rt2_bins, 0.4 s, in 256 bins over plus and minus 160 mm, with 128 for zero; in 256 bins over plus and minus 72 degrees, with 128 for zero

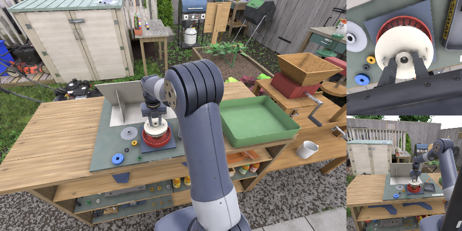R 547 111 132, 0 0 -100, -1 -100 0, 33. Base. Camera 22 136 690, 70 -15 -70, -22 -98 0

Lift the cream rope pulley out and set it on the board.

0 128 150 158 128 128 128 252 128 128 128
